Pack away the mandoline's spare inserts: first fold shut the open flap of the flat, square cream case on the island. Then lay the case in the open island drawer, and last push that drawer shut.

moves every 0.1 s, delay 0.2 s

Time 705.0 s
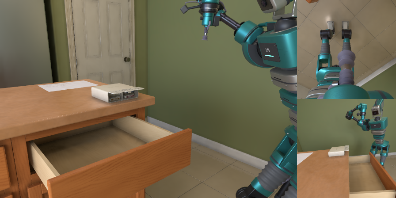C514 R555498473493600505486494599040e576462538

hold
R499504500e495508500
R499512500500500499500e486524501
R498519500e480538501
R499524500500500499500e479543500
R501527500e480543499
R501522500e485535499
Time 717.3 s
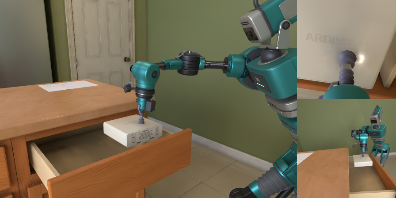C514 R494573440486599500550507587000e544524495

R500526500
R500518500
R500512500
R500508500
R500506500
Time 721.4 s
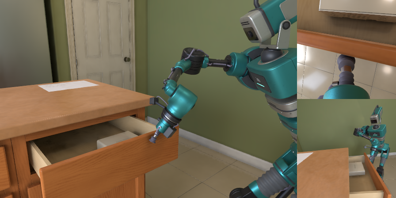C514 R501582429442580512547521586040e545519486

R472501533511507511500
R472501533512507511500
R472502533512507511500
R472501533511507511500
R473501531511506510500e500513498
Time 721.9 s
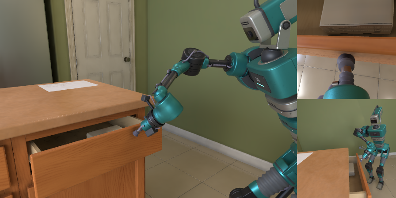C514 R486583447430562536554513583040e545520485

R475501529510505509500e499516497
R478501525508505508500e501514500
R482500522506503506500e500510499
R486501517503502503500e500507501
R490500512501501502500
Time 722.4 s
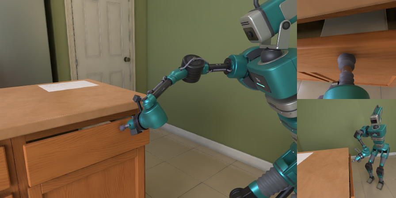C514 R472583463426540554561508579040e545528484

R493500509
R495500506500500500500
R496501505
R496501504
R496500504
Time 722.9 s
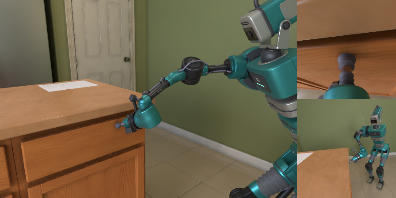C514 R468583468426538555562508578040e545529484

R497500504
R497500504
R497500504
R497500504
R498500503
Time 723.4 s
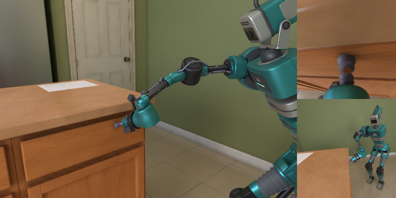C514 R467583469426538555562508578040e545530485

hold
hold
R504499495499500498500
R510497488497500495500
R515495482495500493500
R518492478493500492500
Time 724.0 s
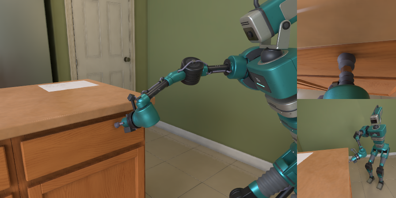C514 R468583467427541554562508578040e545529485

R516488480492500490500
R514486484492500488500
R512485485492500488500
R511485486492500490500
R508488490493500492500
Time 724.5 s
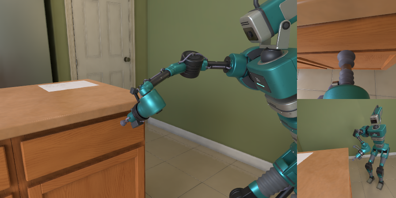C514 R476577458436560548564507577040e545523487

R506491492495499493500
R504495495497500496500
hold
R500500500500500500500
hold
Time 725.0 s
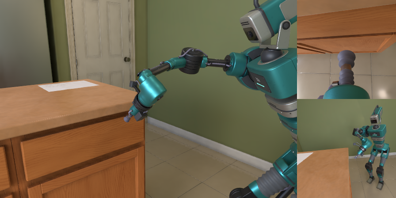C514 R480572454443571542564506576040e545519489

hold
hold
hold
hold
hold
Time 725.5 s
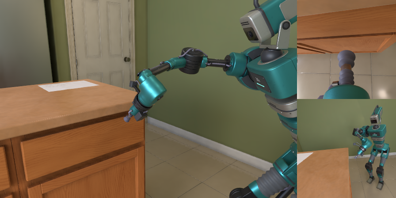C514 R480572454443571542564506577040e545519489

hold
hold
hold
hold
hold
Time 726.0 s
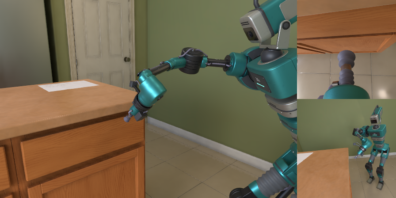C514 R480572454443571542564506577040e545519489

done
